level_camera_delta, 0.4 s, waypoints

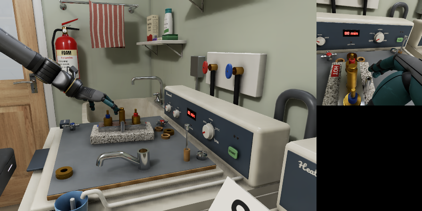R -188 207 749, 21 80 56, 94 -1 -34, 81, tips 12 -10 103, 19 88 105, 5 86 105. Base. Camera 335, 0 25 97, 100 0 0

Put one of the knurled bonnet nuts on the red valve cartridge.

R497500489497505502500t500507502i501497501m500501500 B500500500
